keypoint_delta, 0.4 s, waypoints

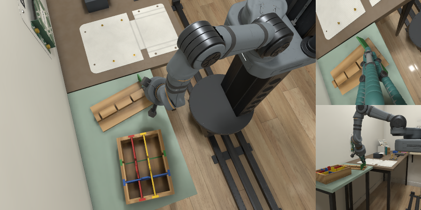R -55 953 473, -32 79 52, 85 0 52, 10. Base. Camera 1024, -1 93 37, 100 1 0

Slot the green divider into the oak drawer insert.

R505437491496499495478500488 B500500500
